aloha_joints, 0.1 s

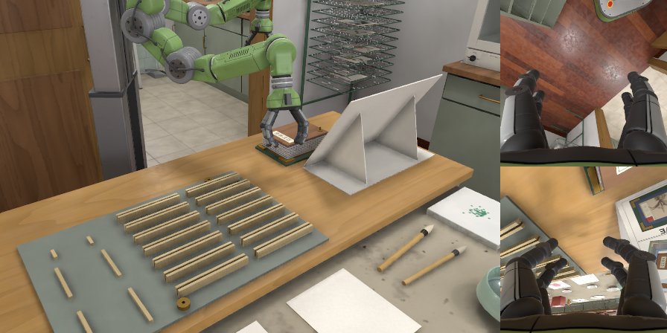R joints 22 -15 53 73 25 -121 4, 460 -429 117, 9 -34 -94, 98 20 2, 67, tips 18 -46 147, 18 37 147, -18 37 147, -18 -36 147. L joints 24 -24 83 53 59 -146 15, 438 354 168, 0 -1 -100, -94 33 0, 126, tips 19 74 147, 18 -74 147, -18 -74 147, -18 74 147. Torso joints 816. Base. Camera 299 -1534 651, 5 87 -49, 100 -4 2
[0.417, -0.427, 1.450, 0.923, 1.023, -2.542, 0.262, 1.00, 0.019, 0.074, 0.147, 0.018, -0.074, 0.147, -0.018, -0.074, 0.147, -0.018, 0.074, 0.147, 0.390, -0.268, 0.926, 1.272, 0.436, -2.107, 0.065, 0.53, 0.018, -0.046, 0.147, 0.018, 0.037, 0.147, -0.018, 0.037, 0.147, -0.018, -0.036, 0.147, 0.816, 0.000, 0.000, 0.000]

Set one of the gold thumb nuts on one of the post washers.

[0.416, -0.427, 1.449, 0.925, 1.021, -2.542, 0.261, 1.00, 0.019, 0.074, 0.147, 0.018, -0.074, 0.147, -0.018, -0.073, 0.147, -0.018, 0.074, 0.146, 0.629, -0.309, 0.915, 1.345, 0.573, -2.055, -0.348, 0.38, 0.018, -0.037, 0.147, 0.018, 0.025, 0.147, -0.018, 0.025, 0.147, -0.018, -0.025, 0.147, 0.816, 0.000, 0.000, 0.000]
